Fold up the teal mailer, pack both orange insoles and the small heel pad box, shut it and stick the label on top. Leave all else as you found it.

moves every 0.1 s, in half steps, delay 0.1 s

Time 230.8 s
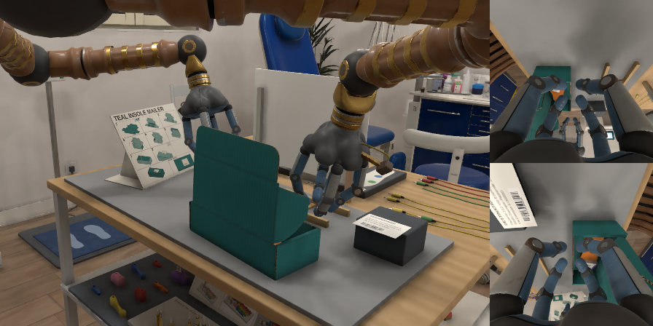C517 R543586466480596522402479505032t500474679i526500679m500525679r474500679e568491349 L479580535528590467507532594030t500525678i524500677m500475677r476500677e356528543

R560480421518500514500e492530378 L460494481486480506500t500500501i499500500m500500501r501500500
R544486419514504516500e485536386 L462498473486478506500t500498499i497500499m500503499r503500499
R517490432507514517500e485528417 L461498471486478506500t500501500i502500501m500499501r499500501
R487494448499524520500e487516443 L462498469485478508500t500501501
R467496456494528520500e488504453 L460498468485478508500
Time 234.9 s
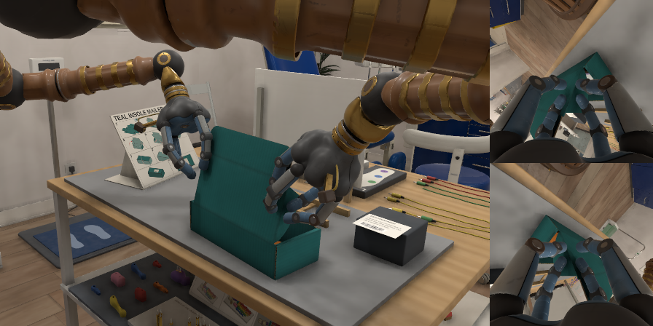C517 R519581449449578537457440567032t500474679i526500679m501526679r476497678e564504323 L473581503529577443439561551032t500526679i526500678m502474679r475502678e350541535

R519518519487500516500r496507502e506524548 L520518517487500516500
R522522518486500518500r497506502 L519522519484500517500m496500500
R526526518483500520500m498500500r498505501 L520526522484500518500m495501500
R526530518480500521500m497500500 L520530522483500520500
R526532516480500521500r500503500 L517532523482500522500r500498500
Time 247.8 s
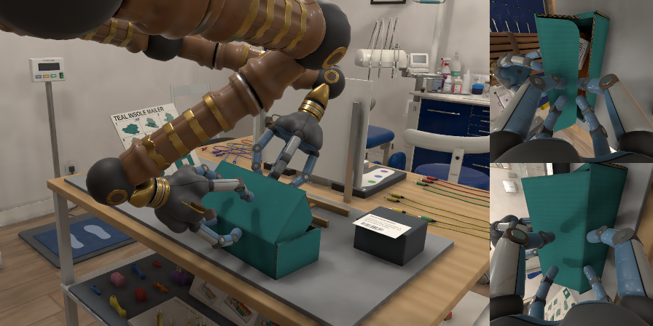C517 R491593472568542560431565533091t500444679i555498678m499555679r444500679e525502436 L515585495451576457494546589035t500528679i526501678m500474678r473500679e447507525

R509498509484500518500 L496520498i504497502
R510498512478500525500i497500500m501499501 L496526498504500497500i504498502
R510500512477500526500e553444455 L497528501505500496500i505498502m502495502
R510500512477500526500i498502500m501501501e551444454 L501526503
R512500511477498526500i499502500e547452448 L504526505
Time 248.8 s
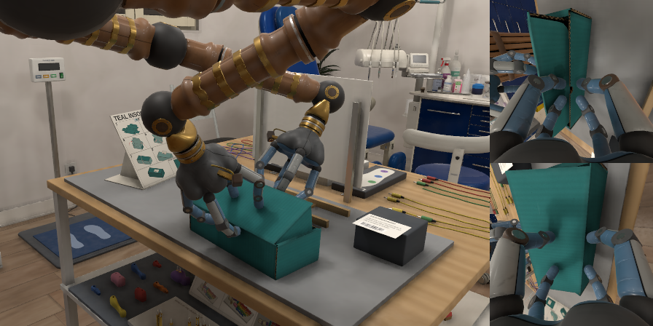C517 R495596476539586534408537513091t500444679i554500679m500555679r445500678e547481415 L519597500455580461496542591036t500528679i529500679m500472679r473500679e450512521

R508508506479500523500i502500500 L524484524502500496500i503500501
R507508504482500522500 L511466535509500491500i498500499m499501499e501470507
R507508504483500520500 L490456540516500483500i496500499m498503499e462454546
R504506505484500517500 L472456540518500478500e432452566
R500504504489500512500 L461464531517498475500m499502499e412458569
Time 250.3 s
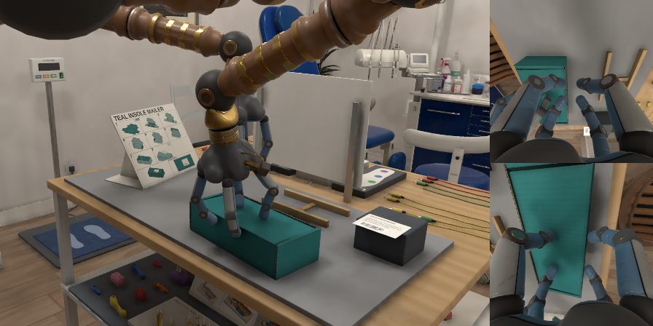C517 R496599478517597515402516508091t500444679i556500679m500555679r444499678e551478407 L492582522517597482508517598036t500528679i528500679m500472679r473500679e378496552

L413502540480500483500e367548487
R498500495500500500500r500502501 L420500546485500490500e394532483
R494484490 L422498550489500494500e411524480
R489464483 L428498548492500494500e425522479
R498440483 L453500530e456514486
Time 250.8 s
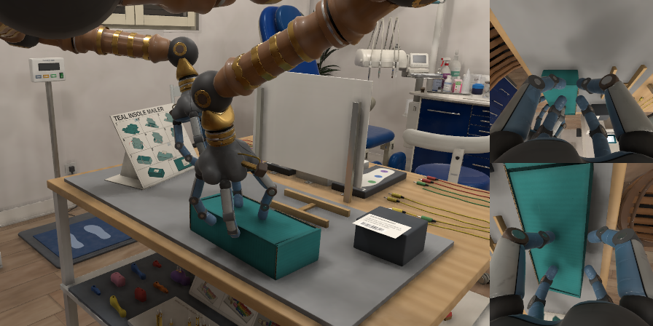C517 R495596476518597516402517508091t500444679i556500679m500555679r443501679e552476406 L470582535528591469510529595036t500528679i528500679m500472679r473500679e347505547

R512426486r501500500 L482500509498500499500e488504496
R524420488
R526424489r501499500
R515452492
R504482497
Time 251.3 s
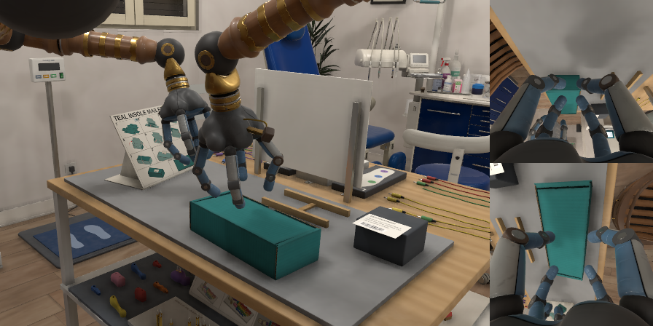C517 R499578473518597516402517508091t500444679i556500679m500555679r444500679e554463397 L468582536528591468511530595036t500528679i528500679m500472679r473500679e345505546

hold
hold
hold
hold
R503500495 L501496494
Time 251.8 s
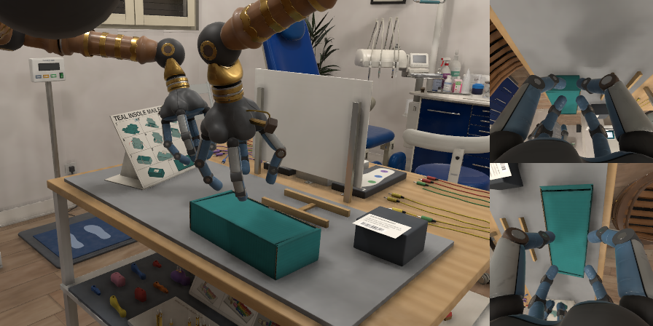C517 R499577474518597516402517508091t500444679i556500679m500555679r444500679e554462398 L468582536528591468511530595036t500528679i528500679m500472679r473500679e345505546

R503500495
L500498496
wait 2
R499498497
L499496497
R500496496e496500500 Le507510504
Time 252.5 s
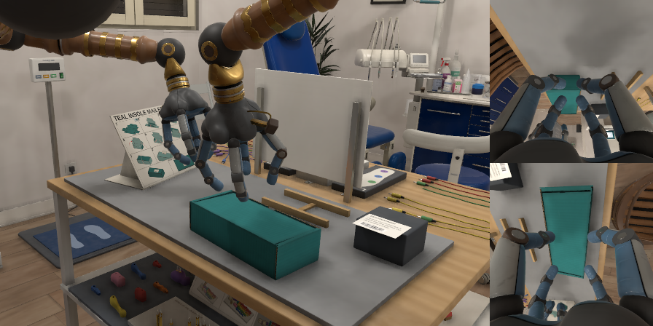C517 R499577473518597516402517508091t500444679i556500679m500555679r444500679e554463397 L468582536528591468511530595036t500528679i528500679m500472679r473500679e345505546

Re495502497 Le504514505
Re497510494 Le504516505
Re497514492 Le505520503
Re497516492 L502496496e507522504
R501498498e497516492 Le507520504
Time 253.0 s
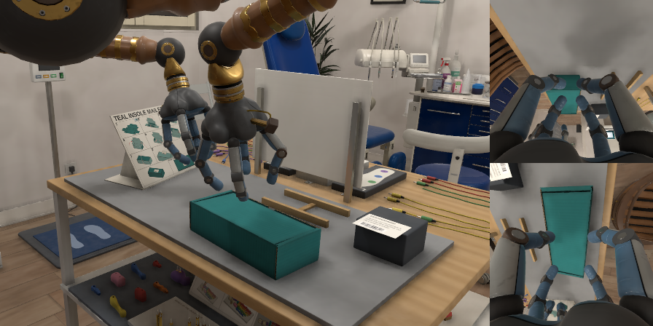C517 R499577473518597516402517508091t500444679i556500679m500555679r444500679e553464395 L468582536528591469511530595036t500528679i528500679m500472679r473500679e345509547

Re497518492 Le507518504
Re497518492 Le505520503
R499500497e497518494 L499500497e505520503
Re497516494 Le505518503
Re496514495 Le507514504
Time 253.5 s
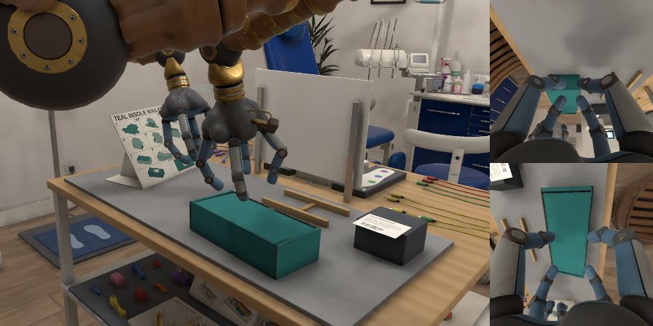C517 R499577473518597516402517508091t500444679i556500679m500555679r444500679e552468392 L468582536528591469510530595036t500528679i528500679m500472679r473500679e344513547

R500500496
hold
hold
hold
hold
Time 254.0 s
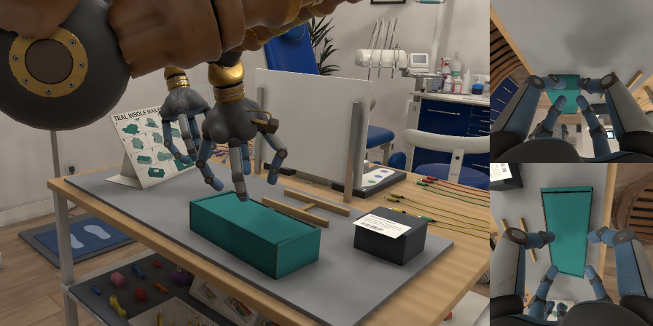C517 R500577473518597516402517508091t500444679i556500679m500555679r444500679e552468391 L468582536528591468511530595036t500528679i528500679m500472679r473500679e344514547

Rt500509500i499500500m500492500r490500500
Rt500508504m500494502r485500502
Rt500508503m500494502r485500501
Rt500510502m500494501r485500500
Rt500515499m500494502r485500500
Rt500516498m500494501r485500499
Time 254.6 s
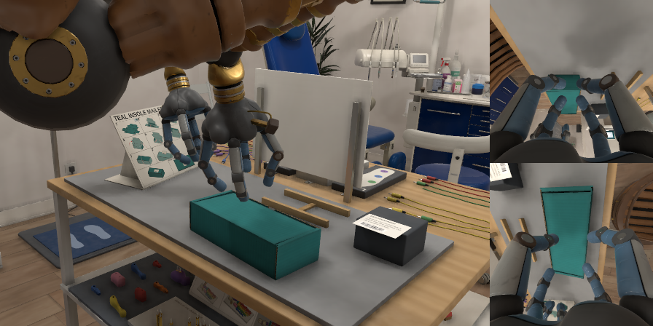C517 R500577473518597516402517508070t500457682i555500679m500547681r426500680e552468391 L468582536528591468511530595036t500528679i528500679m500472679r473500679e344514547

Rt500515497m500493500r485500498
Rm500490499r485500498
Rm500490498r485500497
Rm500490498r485500496
Rt500501500m500490498r485500496
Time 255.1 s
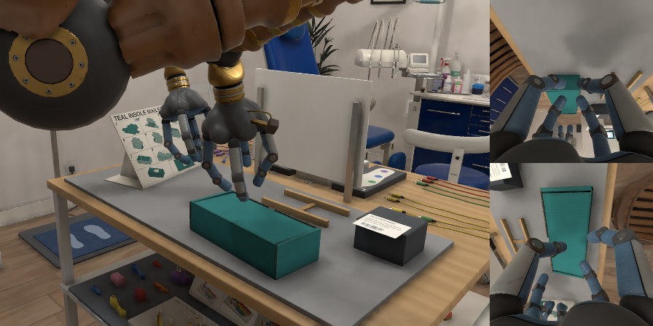C517 R500577473518597516402517508039t500475679i555500679m500534681r401500677e552468391 L468582536528591468511530595036t500528679i528500679m500472679r473500679e344514547

Rm500491498r485500495
Rr485500495
Rr486500494
R499498497r486500493
R498498499r488500494
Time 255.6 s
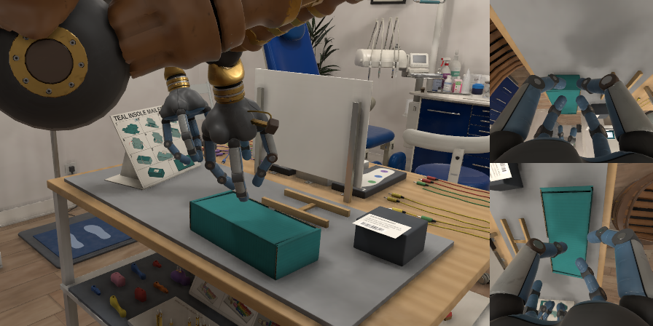C517 R500577473518597516402517508030t500475679i555500679m500525679r381500671e552468391 L468582536528591468511530595036t500528679i528500679m500472679r473500679e344514547

Rr491500496
Rr494500498
Rr495500498
Rr495500498
R516498490503504506500r495500498 L495496502t500494500i494500500m500505500r506500500
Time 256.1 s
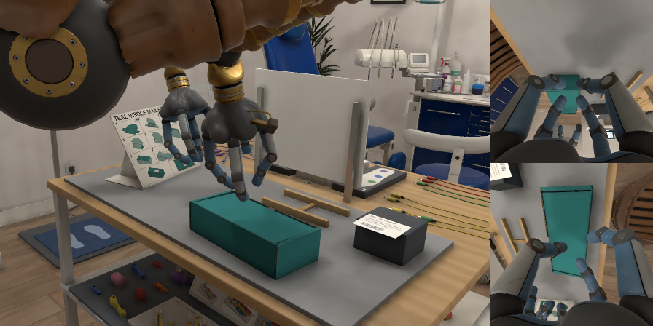C517 R499577474517597516402516508030t500475679i555500679m500525679r367500664e552468392 L468582536528591468511530595036t500528679i528500679m500472679r473500679e344514547

R547500479509512518500r495500497e544536417 L487492511t500489500i488500500m500511500r511500500
R571500472513516527500r495500497e564574373 L485488512t500488500i487500500m500512500r512500500
R579500469514516530500r496500497e561588362 L488488505498500499500t500498499i496500498m500503499r503500499
R578500468514518530500e544574369 L496490495495500497500t500495497i492500495m500507496r508500496
R574500471514518530500e527564379 L503496486493500496500t500497500i497500500m500504500r503500500
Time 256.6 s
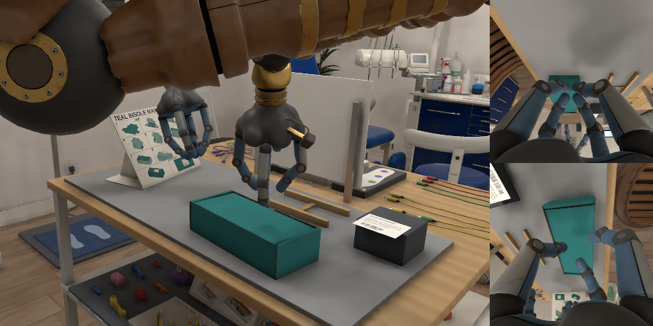C517 R516577467498597525403493522030t500475679i555500679m500525679r362500662e565484361 L465580538529590467511531594016t500518678i516500677m500482678r483500678e341515546

R573500473515518528500e517562380 L509498478493500496500t500496499i495500499m500504499r504500499
R576502472515518528500e508568389 L514500473494500495500t500496498i493500497m500506497r506500497
R576502472514516530500e503574395 L517498473494500495500t500500501i500500501m500500501r500500501
R574500471514516530500e496576408 L516498470493500496500t500500501i499500500m500501500r501500500
R574502471514518530500e491576414 L516498470493500496500t500499500m500502500r502500500
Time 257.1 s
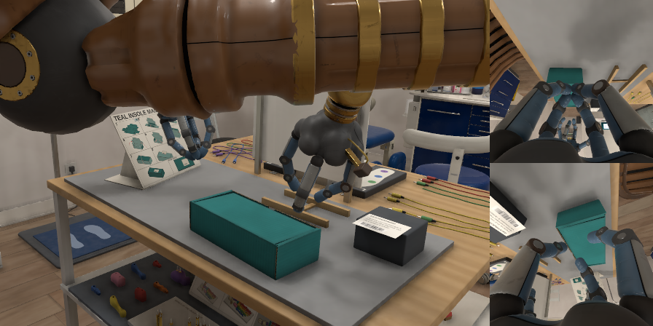C517 R538577460476588541415460535030t500475679i555500679m500525679r362500662e566502331 L470580530533586461512537592008t500514678i512500678m500486678r487500678e342519546

R574504471514518530500e486574427 L516500470494500495500t500500501i501500501m500500501r500500501
R574502471513518527500 L515500472494500495500t500500501r499500501
R573500473513518527500 L514500473494500495500
R571500472514516530500 L514498473494500495500
R571504472514516530500e478574464 L515500472494500495500e511516501
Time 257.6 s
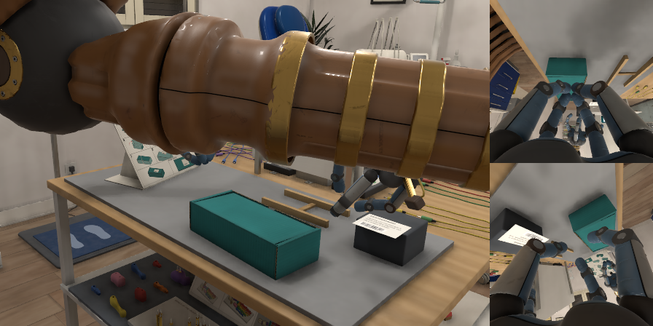C517 R555577454462575555434437541030t500475679i555500679m500525679r362500662e561522313 L474580524537582456514542590008t500514679i514500679m500486679r486500679e344524546

R571502472515518528500e480564474 L517500473494500495500e511514501
R571502472513518527500e479564480 L515500472493500496500
R571502472512518529500e481562490 L515500472493500496500
R570502474514518530500e483558498 L515500472494500495500
R570502474515518528500e484554501 L515500472494500495500
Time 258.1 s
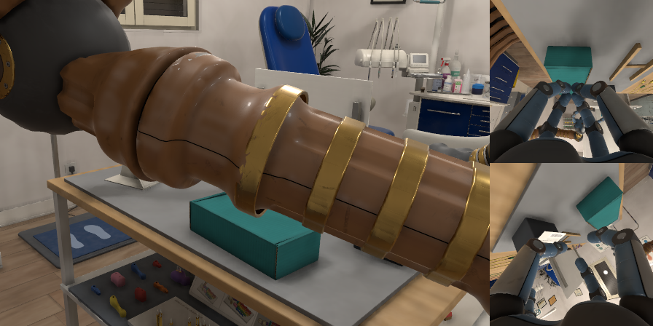C517 R575577447455555570461417540030t500475679i555500679m500525679r362500662e555539306 L479580516540578451516546587008t500514679i514500679m500486679r486500679e346528546

R570502474513518527500e486550506 L515500472492500494500
R552516482509512521500e489542512 L514500473492500494500
R520540497505506512500e493536517 L512500472494500495500
R495556509501502503500e494534520 L514500473494500495500
R490560511e492532519 L514500473494498495500
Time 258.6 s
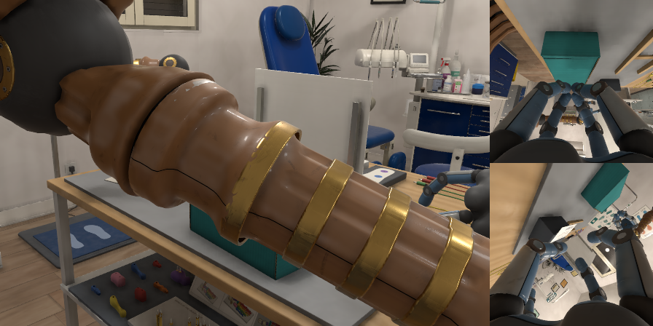C517 R586585444454542578479409536030t500475679i555500679m500525679r362500662e552550309 L483580508544573447518551584008t500514679i514500679m500486679r486500679e348533545

R492546507e496524516 L509500478495498497500
R495522502e500510509
hold
R498496499
hold
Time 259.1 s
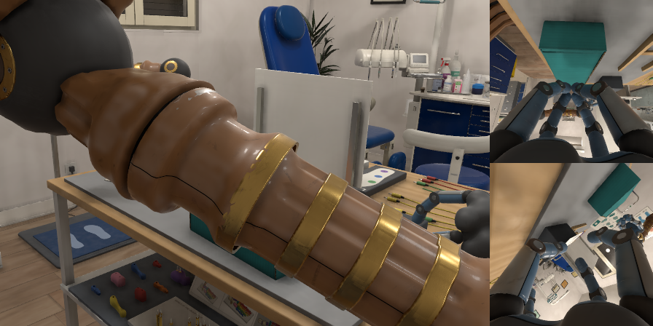C517 R585591445454542578478409536030t500475679i555500679m500525679r362500662e551553310 L485580505545571445518553583008t500514679i514500679m500486679r486500679e349535545

hold
hold
R497498501 L497500501
L496500503
R497498501
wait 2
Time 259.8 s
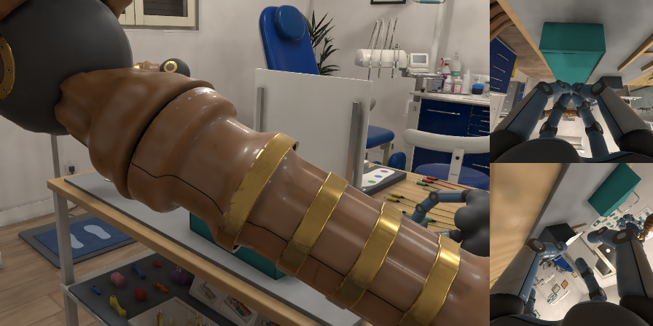C517 R585591445454543578478409537030t500475679i555500679m500525679r362500662e551553310 L485581506545571445518553583008t500514679i514500679m500486679r486500679e348535545

R488514514r498500499
R481528528
R475534534r498500499
R477530535e500514525
R475520534e504508522
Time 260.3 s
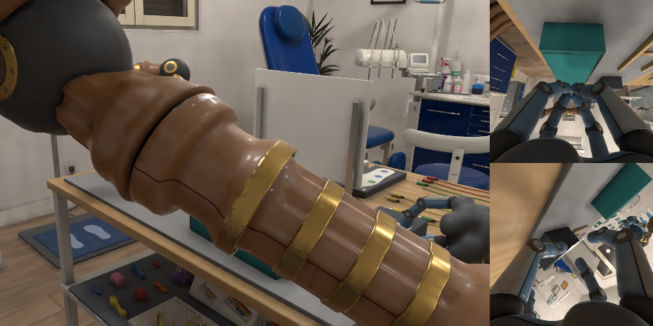C517 R580599454454542578478409536030t500475679i555500679m500525679r360500661e551557314 L485581506545571445518553583008t500514679i514500679m500486679r486500679e348535545

R477508531e505506521
R479502532e505504521
R481500528e505502521
R486500518
hold
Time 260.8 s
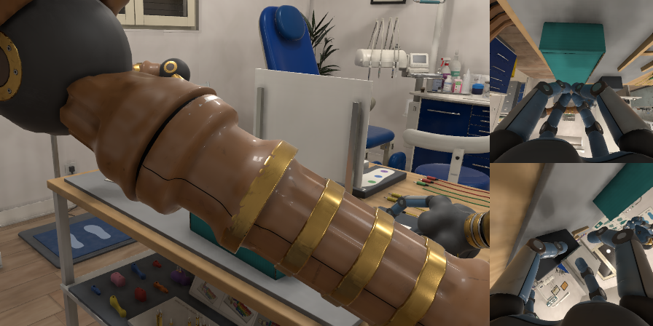C517 R576600461454543578478410537030t500475679i555500679m500525679r360500661e551558318 L485581506545571445518553583008t500514679i514500679m500486679r486500679e348535545

R498496499
hold
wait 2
Rt500506499m500497500
hold
Rt500506499m500497500
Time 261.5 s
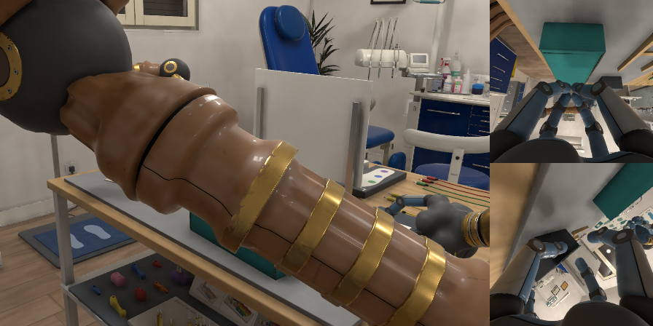C517 R576600460454543578478410537026t500478679i555500679m500524679r360500661e551558318 L485581506545571445518553583008t500514679i514500679m500486679r486500679e348535545

Rt500506499m500496500
Rt500506499m500496499
Rt500506499m500495499
Rt500506499m500494498
Rt500506498m500495498
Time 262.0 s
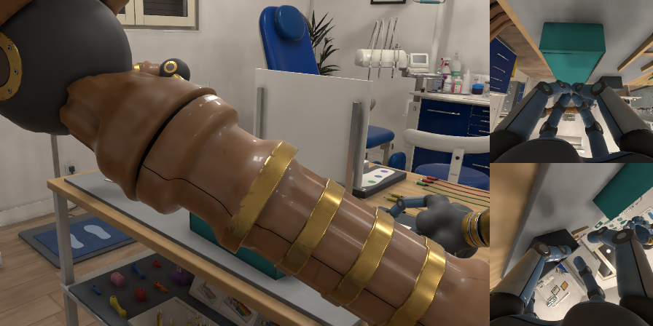C517 R576600460454543578478410537011t500487677i555500679m500518678r360500661e551558318 L485581506545571445518553583008t500514679i514500679m500486679r486500679e348535545

Rt500507497m500494498
Rt500508497m500494498
Rt500508497m500494498
Rm500493497
Rt500508496m500494497
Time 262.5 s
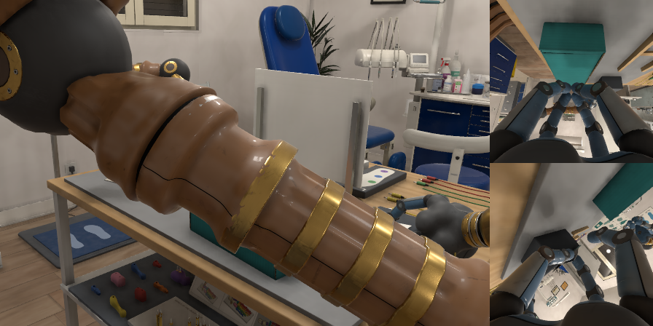C517 R576600460454543578478409537000t500496675i555500679m500514677r360500661e551558318 L484581506545571445518553583008t500514679i514500679m500486679r486500679e348535545

Rt500510494m500493496
Rt500512492
Rt500513490
Rt500513490
Rt500513490
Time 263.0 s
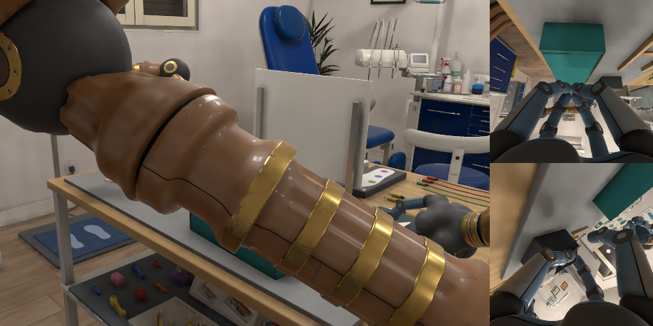C517 R576600461454543578478409537000t500499674i555500679m501514677r360500661e551558318 L484581506545571445518553583008t500514679i514500679m500486679r486500679e348535545

Rt500513490
hold
hold
hold
R501492498
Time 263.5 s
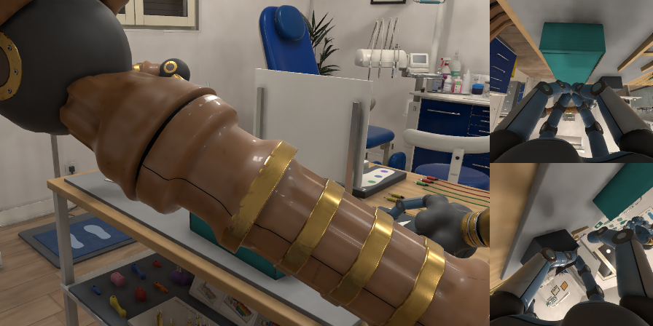C517 R576600461454543578478410537000t500500673i555500679m501515678r360500661e551558318 L484581506545571445518553583008t500514679i514500679m500486679r486500679e348535545

R501486498
R501482498
R501480498
R501472498
R499464497e509482500
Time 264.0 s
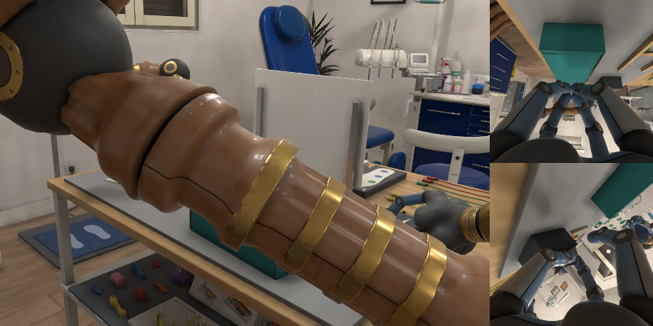C517 R575597462454543578478410537000t500500673i555500679m499516678r360500661e552557318 L485581506545571445518553583008t500514679i514500679m500486679r486500679e348535545

R497458501t500504497e509478500
R493458501t500507495m502493496e508484502
R494466499t500510493m502495497e504492502
Rt500508495e502498505
Rt500504497m502495497
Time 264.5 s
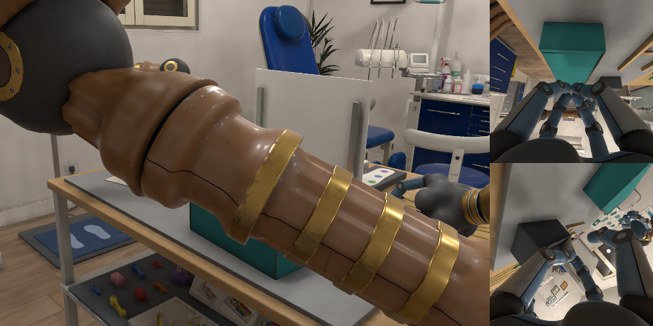C517 R575589462455543578478410537000t500499673i555500679m499514677r360500661e554553317 L484580506545571445518553583008t500513679i514500679m500486679r486500679e348535545

Rt500503498m502494497
R498500499
hold
hold
R496498498
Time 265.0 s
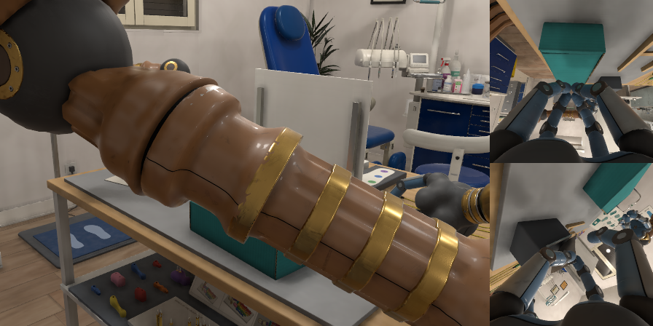C517 R575590462454543578478410537000t500499674i555500679m499514677r360500661e554553318 L485581506545571445518553583008t500514679i514500679m500486679r486500679e348535545

hold
hold
hold
R511460474
R519422456e507460470
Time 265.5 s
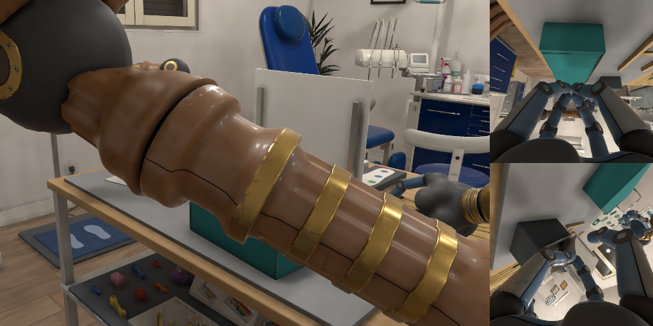C517 R576587460454543578478409537000t500499674i555500679m499514677r360500661e553552316 L485581506545571445518553583008t500514679i514500679m500486679r486500679e348535545

R500408457e507450461
R466418471498502499500e503456461
R431442493496502498500e498468465
R407464514496502498500e500472478
R396478527496502498500e504474488
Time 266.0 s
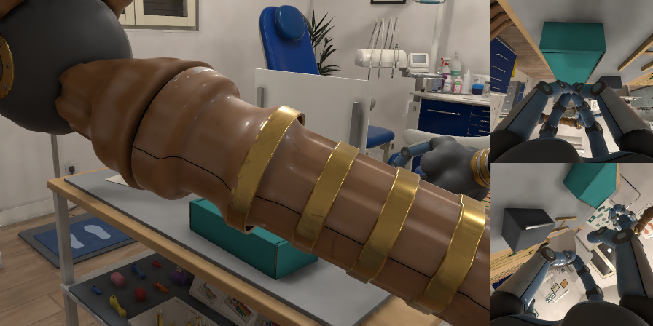C517 R564569456456545578478411539000t500499674i555500679m499514677r360500661e554541305 L484581506545571445518553583008t500514679i514500679m500486679r486500679e348535545

R396480527496502498500e507470495
R393484523496502498500e510464498
R394486521496502498500e514458507
R393492523496502498500e518452516
R394498526496502498500e523444525
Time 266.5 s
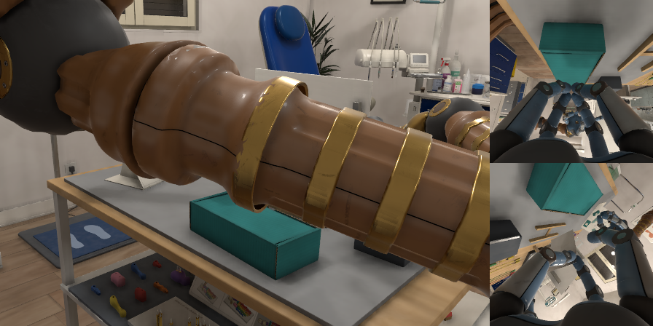C517 R536566463460549577477413544000t500499674i555500679m499514677r360500661e557528305 L484581506545571445518553583008t500514679i514500679m500486679r486500679e349535545

R394502526496502498500e527428539
R398504523496502498500e529412553
R411504519e525410560
R426502516499502497500e518418564
R436502514496502498500e516428560
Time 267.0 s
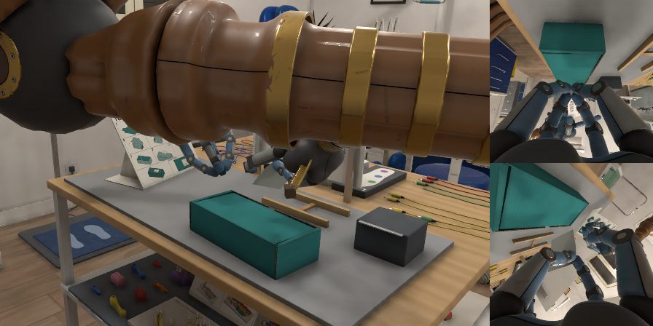C517 R513567469462552576477415547000t500499674i555500679m499514677r360500661e563504318 L484581506545571445518553583008t500514679i514500679m500486679r486500679e349535545

R452500509498500499500e510458546
R478500502e503488524
hold
hold
hold
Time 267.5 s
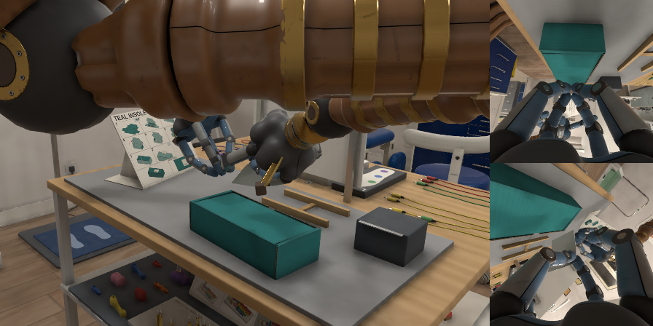C517 R505567471463553576476415547000t500499674i555500679m499514677r360500661e565499323 L484581506545571445518553583008t500514679i514500679m500486679r486500679e349535545

hold
hold
R498500499
R498500499
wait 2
R493520510498500499500 L511502488
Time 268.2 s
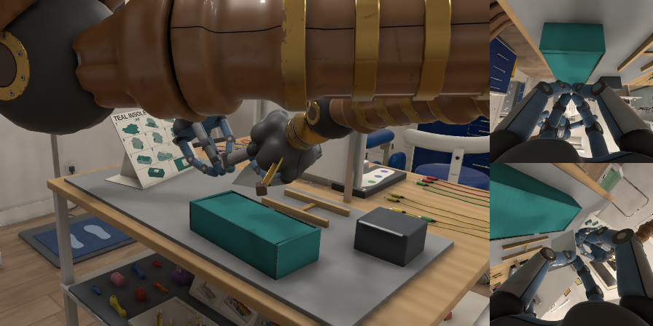C517 R505567471463553576476415547000t500499674i555500679m499514677r360500661e565499323 L484581506545571445518553583008t500514679i514500679m500486679r486500679e348535545

R487544520 L522506475
R487552525498500499500 L528510472500502500500
R491550522496500498500 L528510472e535504507
R493544514495502497500 L526510471e530500507
R493538505495502497500 L524510472
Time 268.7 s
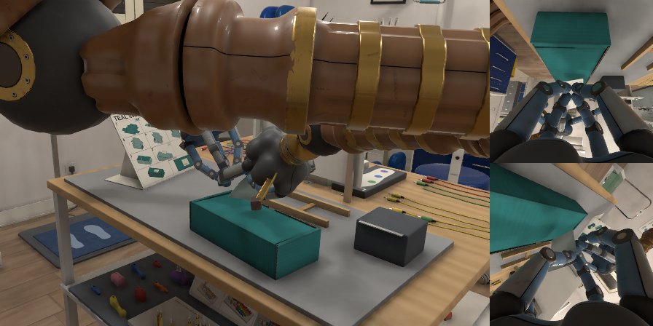C517 R503579477463556574475417550000t500499674i555500679m499514677r360500661e566514331 L491583500544571445519553583008t500513679i514500679m500486679r486500679e356536547

R500530496495500497500 L524510472
R505524487495500497500 L524512472
R507520483494500495500 L524514472
R505520482493500496500 L523518474
R506516485493500496500 L521518473e529508501
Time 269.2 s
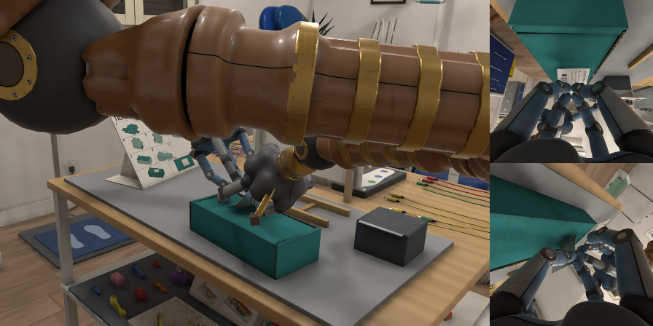C517 R504588474465561571473421555000t500499674i555500679m499514677r360500661e566515332 L498588492544571445519553583008t500514679i514500679m500486679r486500679e364539547

R505514487491500495500 L520518474e526506502
R502508492 L511518483e516508499
R500502496 L501520494
L498520499
L498522499
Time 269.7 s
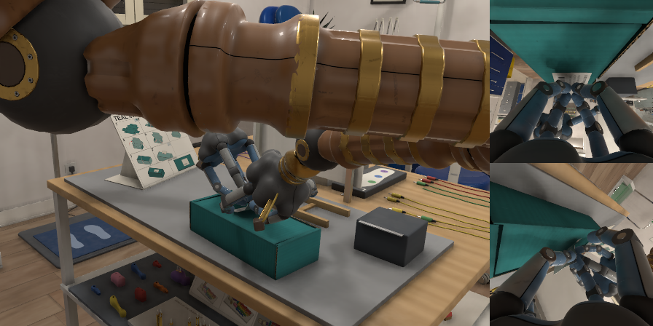C517 R505590472466564569471423558000t500499674i555500679m499514677r360500661e567513332 L501593489544571445519553583008t500513679i514500679m500486679r486500679e367542547

L498522499
L496520498
L496514498i501502500
L497510496t500504502
Lt500506502i503504501
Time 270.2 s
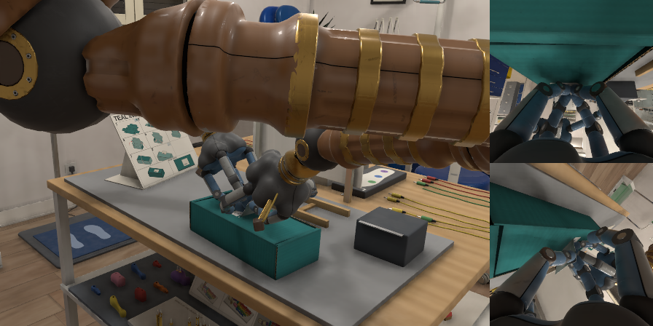C517 R505590472466564569471424558000t500498674i555500679m499514677r360500661e567513332 L501596489545570445519553583005t500509677i512497678m499485679r486499679e367544546

Lt500507503i503505502
hold
Lt500508504i504506502
hold
Lt500509505i505507503
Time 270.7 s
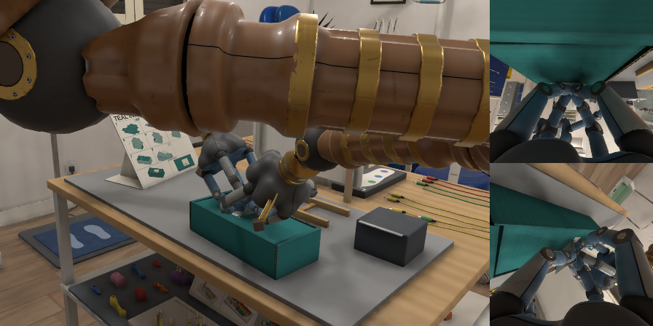C517 R505590472466564569471423558000t500498674i555500679m499514677r360500661e567513333 L501596489545570445519553583006t500510677i512498678m499485679r486499679e367544546

Rt500493503m500503500 Lt500510505
Rt500495501 Li506507503
Rt500495501 Lt500511506i506507503
Rt500495501m500503500 Lt500511506i507508503
Rt500494501m500503500 Lt500512506
